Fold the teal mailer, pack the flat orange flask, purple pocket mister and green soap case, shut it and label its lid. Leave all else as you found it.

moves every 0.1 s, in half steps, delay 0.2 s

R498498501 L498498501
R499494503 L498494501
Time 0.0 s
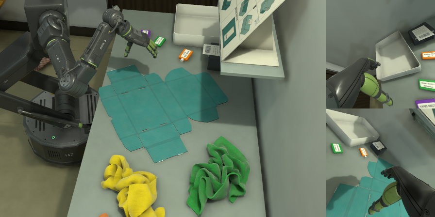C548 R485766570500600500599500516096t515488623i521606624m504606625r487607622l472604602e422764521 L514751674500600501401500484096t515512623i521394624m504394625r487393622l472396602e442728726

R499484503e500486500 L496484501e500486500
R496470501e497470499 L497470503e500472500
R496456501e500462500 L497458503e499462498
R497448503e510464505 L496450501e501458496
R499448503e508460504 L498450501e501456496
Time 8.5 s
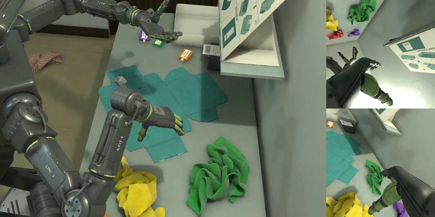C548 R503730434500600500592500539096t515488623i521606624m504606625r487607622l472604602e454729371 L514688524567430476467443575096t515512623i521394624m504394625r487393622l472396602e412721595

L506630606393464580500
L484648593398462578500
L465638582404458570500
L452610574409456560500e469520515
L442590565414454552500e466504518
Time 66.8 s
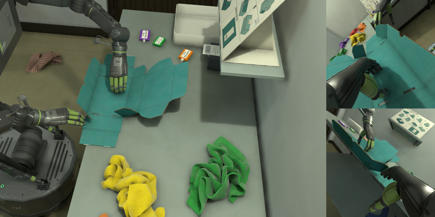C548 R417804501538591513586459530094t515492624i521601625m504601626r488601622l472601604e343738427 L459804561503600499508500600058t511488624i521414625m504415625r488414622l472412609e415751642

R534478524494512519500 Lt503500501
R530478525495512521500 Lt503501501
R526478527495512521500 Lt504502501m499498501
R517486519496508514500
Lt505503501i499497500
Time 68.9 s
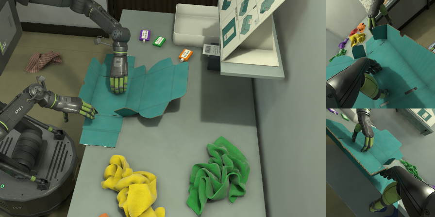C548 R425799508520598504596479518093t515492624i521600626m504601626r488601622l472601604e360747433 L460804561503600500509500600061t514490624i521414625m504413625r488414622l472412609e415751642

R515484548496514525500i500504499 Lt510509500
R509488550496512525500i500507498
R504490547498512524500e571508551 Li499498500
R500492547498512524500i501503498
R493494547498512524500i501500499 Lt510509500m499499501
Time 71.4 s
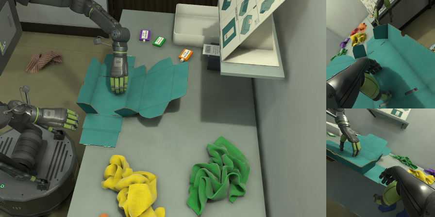C548 R415799500533589532594467495046t515519624i521585625m504575625r488576622l472578609e340734427 L460804561503600499508501600069t520498624i521413625m503413625r488414622l472412609e415751642

R493520498550520485500t500501500i500499500m499500500 Lt493492500m502503501
R498514505544516487500t500494501i500495500m500502500 Lt492491500i501505500
R500508511530510494500e474540511 Lt492490500
R501504504514506497500e452538515 Lt491489500i501506500
R502504499508504497500e440536517 Lt491488500m502504501
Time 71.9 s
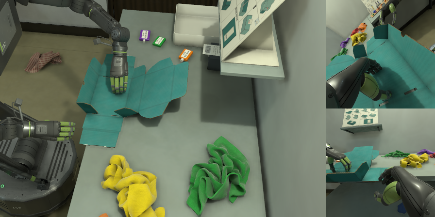C548 R413803499552562559586464462038t515523624i521578625m504574625r488576622l472578609e338741428 L459804561503600499507501600069t519497624i521413626m504413626r488414622l472412609e415751642

R505502507509502497500e435546525 Lt491488500
R503502503508504499500e423550536 Lm501504500
R502502495506506498500e414550545 Lt493490499i501505499m501504500
R506498500507504495500e408560564
R506500500508504497500e407568584
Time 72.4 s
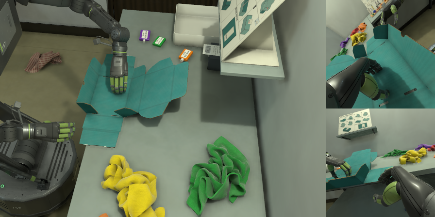C548 R413804501555554564583467456041t515519625i521575625m504575625r488576622l472578609e321752434 L459804561503600499507501600063t514492624i521415626m505414626r488414622l472412609e415751642

R503506490506506500500e408570605 Lt497494500
R506506492504506501500e417580637 Lt498496501i500502501
R506504498506504498500e433584670 Lt499497501i499501501m500504501
R498504501513506495500e455576690 Lt500498501
R493514498527512493500 Lt501499500i499500500
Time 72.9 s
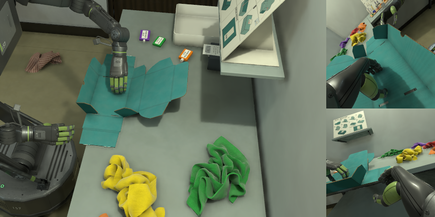C548 R413805499559549564581469450041t515519625i521575625m504575625r488576622l472578609e297771460 L459804561503600499508500600057t511488624i522417625m505414625r488414622l472412609e415751642

R496522501540516488500e501538648 Lt502500500m500503500
R510530503544518487500e523528606 Lt503501500i500499500
R522538503538516489500e535526568 Lt503502501
R542538504523510492500e545528524 Lt504503501i500498500
R556532503e550530497 Lt505504501
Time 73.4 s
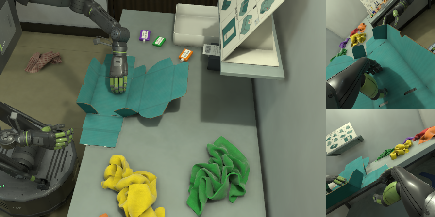C548 R412809499570525567572478434041t515519625i521575625m504575625r488576622l472578609e293785502 L459804561503600499508501600057t511488624i521417625m504415625r488414622l472412609e415751642

R561518504e548526485 Li499497500m500502500
R555502500496500499500e540520488 Lt506505501
R533480492486502490500 Lt507506501
R512464487476504481500 Li499496500
R504460488473504478500e507504514 Lt508507501i499496501
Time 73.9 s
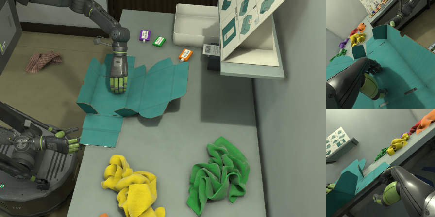C548 R426815499574516566568481429041t515519625i521575625m504575625r488576622l472578609e306793504 L459804561503600499509500600057t512488624i521417625m504415625r488414622l472412609e415751642

R507462489472506476500e509504501 Lt508508501i499495501
R509468495472506474500e513504502 Lt509509501m499501501
R510472499474504473500e517506500 Li499494500m500499500
R511474502474502473500e519508493 Lt510511500m500498500
R516476503472502476500e520508484 Lt510511500
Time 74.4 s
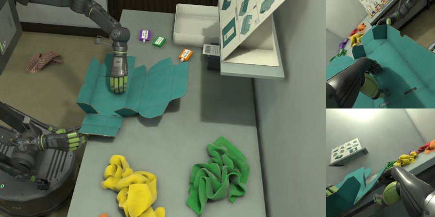C548 R428805496580514559557451434041t515519625i521575625m504575625r488574621l472578609e309794507 L459803561503600499509501600056t512488624i521417626m504417626r488414622l472412609e415751642

R525476506470500476500e529510473 Lt511512500i499494500
R535478509470498476500i501502501e537510461 Lt510511500m500499500
R542478511469498479500e542510456 Lm500499500
R547476513469498479500e544508457 Li500494500m500499500
R552474520476502479500e550508467 Lt504505500
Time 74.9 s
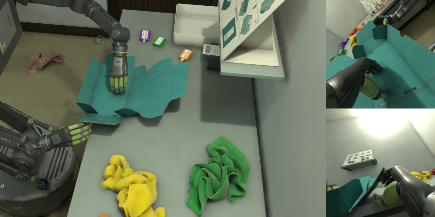C548 R433798497583509555541423451041t515519625i521574625m504575625r488576622l472578609e316797501 L459804561503600499509501600063t517493625i521415626m504415625r488414622l472412609e415751642

R555474525480504479500e554506479 Lt502503500
R554474532480504479500e555504483 Lt501501500
R549474538478504480500i500501500e553502483 Lt499500500
R540478541474500481500e548500479 Lt498499500
R532482542472496482500e541498473 Lt497498500
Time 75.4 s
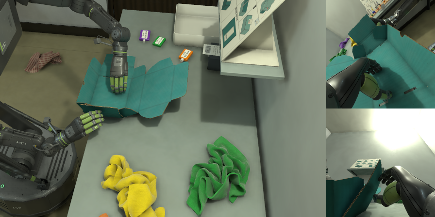C548 R446791502585505552523407470041t515519625i521575626m504575625r488576622l472578609e330798493 L459804561502600499509501600068t520498625i521415626m504414625r488414622l472412609e415751642

R525486536469494485500 Lt497497500
R518488534466492489500 Lt496496500
R513494531464494496500i500501500 Lt495495500i501495499
R509496531462498501500i500500499 Lt494494500
R506496530463500504500i500500499 Lt494493500i501496500m500502500
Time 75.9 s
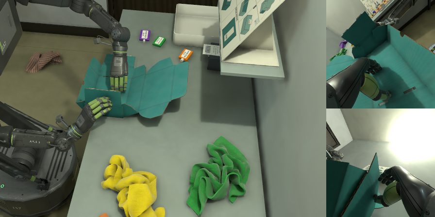C548 R454786512584505554508400497042t515519625i521576626m504575625r488576622l472578609e341798486 L459804561502600499508501600068t520497624i520414625m504413625r488414622l472412609e415751642

R507498532463500504500 Lt493492500
R505500532463500504500 Lt492491500
R507502532463500504500 Lt492490500i501498500
R507504532463500504500 Lt491489500m501503501
R506506530466500506500t503501500i500500501 Lt490488500
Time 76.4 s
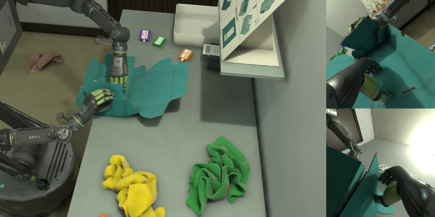C548 R455786520583526549510406532042t513518625i521576625m504575625r488576622l472578609e342794476 L459804562502600499508501600069t519497624i521413625m504413625r488414622l472412609e415751642

R505504520480498503500 Li501499501m501504501
R505502507494498502500 Lt491488500
Rt504502499i501500500 Lt492489500i501499501
R503502503 Lt493489500
R504502501504500501500t504494500i501508500m500508501r500507500l500507500
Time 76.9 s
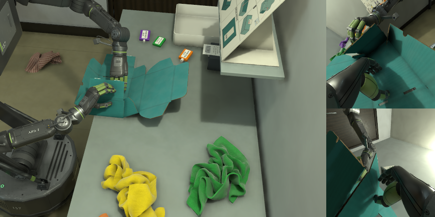C548 R455787525583539541512416553042t513518624i521575626m504575625r488576622l472578609e345789466 L459804561503600499507501600064t514493624i521414625m504414625r488414622l472412609e415751642

R502502489518500498500t505479500i501522499m500518500r500516501l500518498 Lt496493500
R500502477531500498500t505475499i501526498m500519500r500517500l500517497 Lt498495500i501499500m500503501
R501502472537500497500t504477498i500521497r500513499 Lt499497500
R502502470537500497500t503486498i500512498 Lt501498500
R502504470537500497500i500505499l500502499 Lt501499500
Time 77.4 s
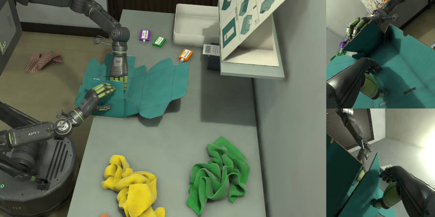C548 R455787523583533545511411544077t516501624i522595625m504591625r488590623l472595607e343792471 L459804561503600499508500600058t510487624i521414626m504414626r488414622l472412609e415751642

R502504470538500495500t501498500i500499500 Lt502499500m500503500
R500506470538500495500t498505502i499495502 Lt503500500
R500508470537502497500t497514503i499490503m500498500 Lt504501500
R498508471536504504500t498520503i500488503m500497500 Li500499500
R492510471535506509500t499523502i500487502m500495500 Lt505502501m499502500
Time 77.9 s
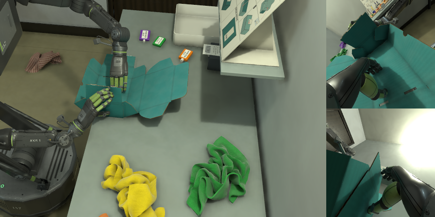C548 R454786515584512554507401511096t518489623i521605623m504596625r488596621l473595607e342796482 L459804561503600499508501600058t511488624i521414626m505415625r488414622l472412609e415751642

R486514467532508512500t500517500i500490501 Lt506502501
R481516464531506517500t499490498i500503499m500504500e464500506 Lt506503502
R467522461528502520500m500505500e451494488 Lt507504502
R453530457525498523500e437490478 Lt508504501m499500500
R444534461524496526500e428486477 Lt508505501
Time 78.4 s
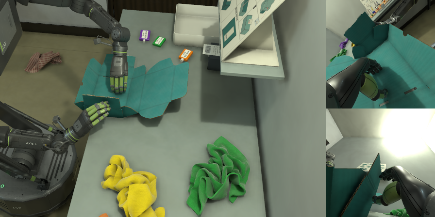C548 R451789506586503551516404478064t515512626i521590626m504592625r488596621l473595607e336798488 L459804561503600499509501600058t511488624i521415625m504416625r488414622l472412609e415751642

R437532471525494527500e424480482 Lt509505501
R425526492531494534500 Lt509506501i499498500m500499501
R416520515535496539500 Lt510506501m501498501
R409514532535492539500 Lt510507500
R412506546527486533500 Lt511507500
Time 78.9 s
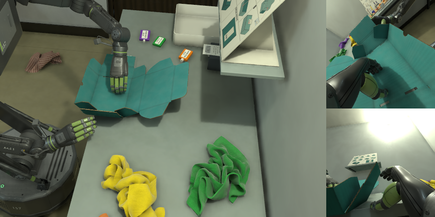C548 R433797497582511556541420456083t514498624i521596625m504596625r488596621l473595607e315793483 L460804561503600500509500600058t512489625i522415625m503416625r488414622l472412609e415751642

R429490570505472520500 Lt511508500i499498500m501497501
R447472591485458505500 Lm501497500
R458462602477450500500 Lt512509500m501496500
R469458604474448499500 Li499499500
R496454601473450503500 Lt513510499
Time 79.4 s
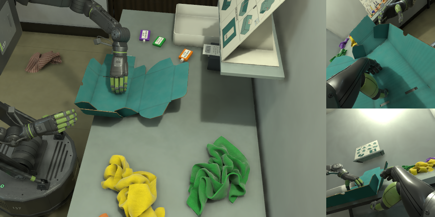C548 R411797514565522573567438459083t514498624i521596625m504596625r488596621l473595607e296780475 L460804561504600500509500600059t513489624i521414625m504416625r488414622l472412609e415751642

R520452593472456510500 Lt511508500m500498501
R530460568475470513500 Lt509506500
R535470545481480513500 Lt506504500
R536476536485484512500 Lt504501500
R535476534484486510500 Lt502500500
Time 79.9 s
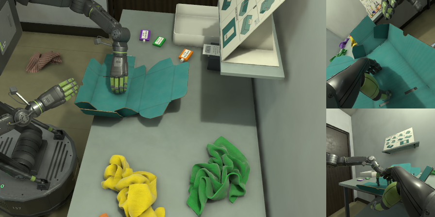C548 R408786539530544585579439503083t514498624i521596625m504596625r488596621l473595607e319774449 L460804561503600499509501600067t520496624i521414625m504414625r488414622l472412609e415751642

R535476534484488510500 Lt501499501i500500501m500499501
R533478528482490515500e616448474 Lt499498501
R530480525479494518500e614440481 Lt498497501
R530482524476496517500 Lt497496500
R528484518473500520500 Lt496495500i501500500m500500501
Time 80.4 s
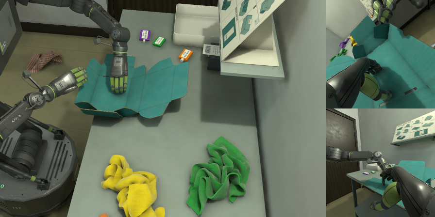C548 R416780548513558580585451521083t514498624i521596625m504596625r488596621l473595607e351765440 L459804561503600499508501600068t521496624i520414626m504414625r488414622l472412609e415751642

R522490503464510525500 Lt495495500
R514496493459516527500 Lt495494500i501501500
R513498489457520528500 Lt494493500
R512500487455522529500 Lt493492500m500501501
R514500486455522529500e586464552 Lt492491500i502502500
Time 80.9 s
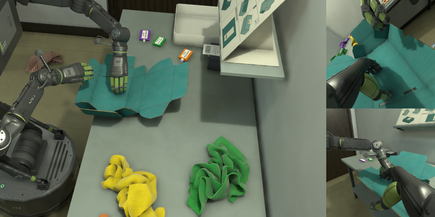C548 R421778550502580560594478526083t514498624i521596625m504596625r488596621l473595607e375752442 L459804561503600499508501600068t520496624i520413625m504413625r488414622l472412609e415751642

R514502486455524529500e585462559 Lt491491500m500502501
R514502486455524529500e579466568 Lt491490500
R517504488455522529500e571466570 Lt490489500m500503501
R517504488457522528500 Lt489488500i501502501
R513502489466518523500
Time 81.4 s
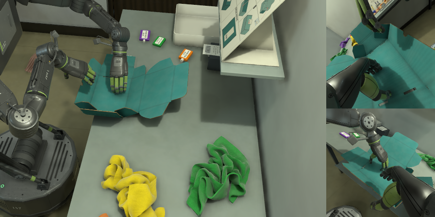C548 R423779545486596524599512507083t514498624i521596625m504596625r488596621l473595607e397743456 L459804561503600499507501600067t519496624i521414625m504413625r488414622l472412609e415751642

R508502493481510513500 Lt490489500m501504501
Li500502500
R502500499
Lt495493499m501505500
Lt497495499
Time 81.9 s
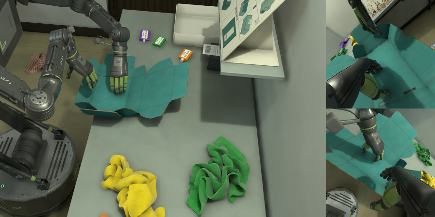C548 R425779542472596503595528490083t514498624i521596625m504596625r488596621l473595607e406738468 L459804561503600499508501600061t513490625i522414626m504413626r488414622l472412609e415751642

Lt498496500
R504500501 Lt500498500i499502500
Lt500499501
Lt501500501i499502500
Lt502500501
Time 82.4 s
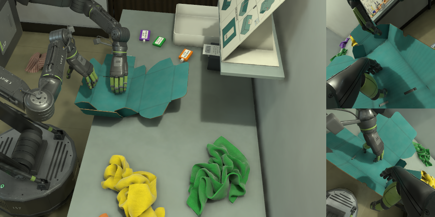C548 R425779542472596503595528490083t514498624i521596625m504596625r488596621l473595607e406738468 L459804561503600499508501600058t510487624i522415625m504414625r488414622l472412609e415751642

R503502501 Lt503501501i499501500
R503506501 Lt504501501
R503530503 Lt505502501
R506558504 Lt505503501
R506574504 Lt506503500i499500500m500502500
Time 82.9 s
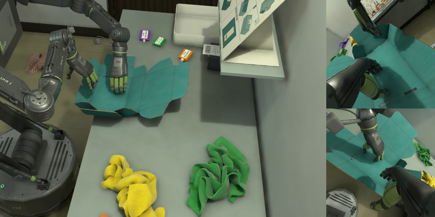C548 R425780542472596503596528490083t514498624i521596625m504596625r488596621l473595607e406738468 L459804561503600499509500600058t511488624i521415625m504415625r488414622l472412609e415751642

R508574506 Lt507504500
R522560503 Lt507505500
R536542500e499508503 Lt508505501
R544522497 Li499499500m499501500
R545506497 Lt509506501
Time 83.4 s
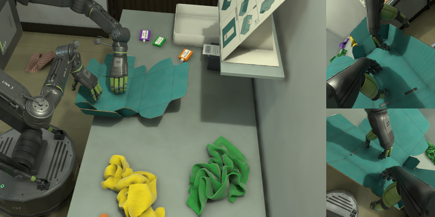C548 R429798542472596503595528490083t514498624i521596625m504596625r488596621l473595607e403747468 L459804561503600499509501600058t512489624i521416625m505416625r488414622l472412609e415751642

R541504496t501502501 Lt510506501
R535514496 Lt511507501
R521518499t501504501 Li499499501m500500501
R508522499 Lt512508501i499498501
R502524499t500504501 Lt512508501
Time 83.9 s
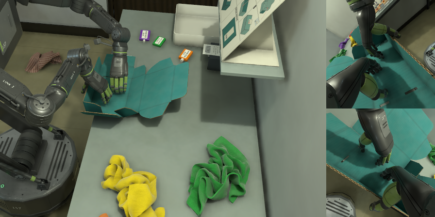C548 R439801541472596503596528490083t515495624i520593626m504594625r488596621l473595607e404747469 L460804561503600499510500600058t512489624i521415625m504416625r488414622l472412609e415751642

Ri501507500m500504501 Lt511507500m500499500
Rt500503501i502509499m500505501
Ri502510499m500506501 Lt507506500i500498500m500499500
Ri502511498m500506500 L497538510t505510500i500492500m500493500r500495500l500498500
Ri502512498m500507500 L496520512i500491500m500492500
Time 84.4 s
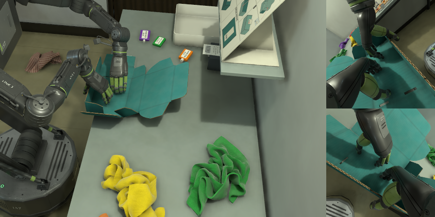C548 R439802541475597504596525490078t515498625i520590626m504593625r488596621l473595607e404747469 L459804561503600499509501600064t519494625i520415626m504415625r488414622l472412609e415751642

Rt500501500i503513498m500507500 L496498518t503511499i501490499m501493500l500498500e498490518
Ri503514498m500508501 L498478547501492502500t496501499m501497500l500498499e487480547
Ri503515497m500508500 L502462584500482500500t493496500i501499500e472474576
Ri503517497m500509501 L503460609500476500500t494495500i500503500m500502500
Rt500500499m500508500 L502466614501474502500t496496500
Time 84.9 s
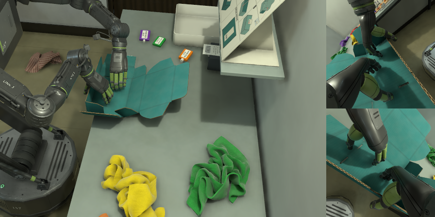C548 R440801541476597504596524490079t515499625i521592626m504594625r488596621l473595607e404747469 L459801569502600500504500600081t520502624i521405625m504407625r487409622l473410609e414749647

L509470597500468513500i500503500
Rt500499499m500507500 L517474572498460524500
Rm500506501 L525480542496456531500
Ri501507498 L526488520495456534500
Rt499499501i501506498 L529492509495458534500
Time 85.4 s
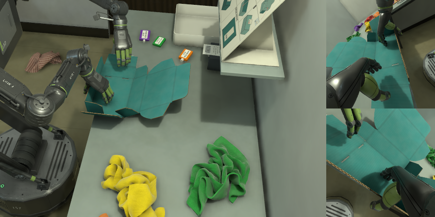C548 R440801542476597503597524490084t515499624i522599625m504597625r488596621l473595607e404747469 L460792594490599498473499596073t515497624i521409625m504409625r487409622l473411609e403743666

Ri501506498 L528492507495458534500e513490489
Ri501505498 L527492505496458536500
L525492506496458536500
Rt500502500i500502499 L524494507495456534500
R492520496i499501499 L524492508497456533500
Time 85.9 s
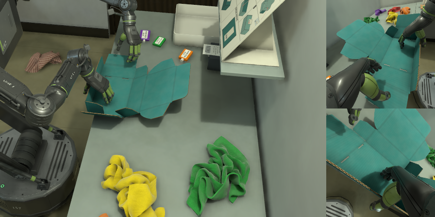C548 R440802542476597503597524490087t514496624i522601624m504595625r488596621l473595607e404747469 L466789597462591483439489578073t515497624i521409625m504409625r487409622l473411609e406741663

Rt501503500i499500500 L524492508497458533500
Ri499499501m500508502 L524492507495458534500
Ri499498501 L522494507493458534500
Ri499497501m501509502 L520494508495458534500
Ri499497501m501510501 L520492508495456534500
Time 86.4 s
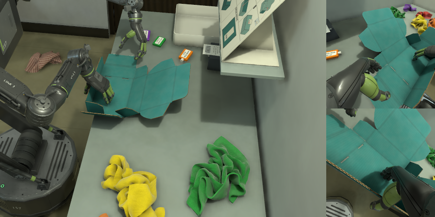C548 R440802542476597503597524490084t515498624i522600624m504595625r488596621l473596607e404747470 L472787598447574459419469549073t515497624i521409625m504409625r487409622l473411609e409741660

Rt500501501i499496501 L520492508495456534500
Ri499496501m501511501 L525496506496458536500e512490487
Ri499495501 L532500499495460534500
Rt500501500i499494501m501511501 L538508489497472522500
Ri499494501m501512501 L543520478499488509500
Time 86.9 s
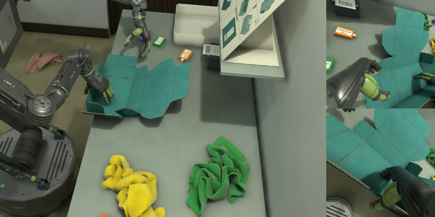C548 R440802542476597503597524490084t515498625i521599625m504594625r488596621l473596607e404747470 L479785600448553433420443518073t515497624i521409625m504409625r487409622l473411609e411740658

L548522473501496502500
Ri499495501 L545522471501496502500
Rm501513500 L529516481
L510506492
Rm501514500
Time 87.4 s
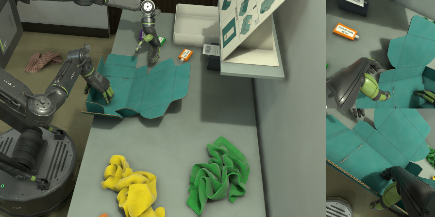C548 R441802542476597503597524490082t515498624i521596625m504594625r488596621l473596607e404747470 L491790594451548427423436510073t515497624i521409625m504409625r487409622l473411609e420740640

Ri500495501
Rm501515500
L500500500
hold
Rm500515500
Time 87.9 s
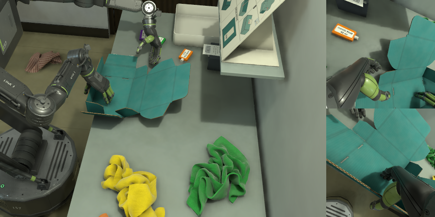C548 R440801542476597503597524490082t515498624i521596626m504594625r488596621l473596607e404747470 L491790594451548427423437510073t515497624i521409625m504409625r487409622l473411609e421740636

Rm500516500 Le498512494
hold
Le499516492
Rt501500500i500495500m500517499
Le499514490
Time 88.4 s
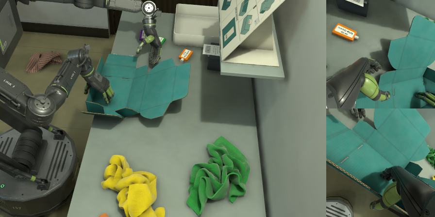C548 R440801542476597503597524490082t515498624i521596626m504594625r488596621l473596607e404747470 L491790594451548427423437510073t515497624i521409625m504409625r487409622l473411609e421741636

hold
Ri500502500 Le499512490
Rt500501500i500504500m500517500 L500498500e500514487
Le499512485
Ri500505500 L495502487
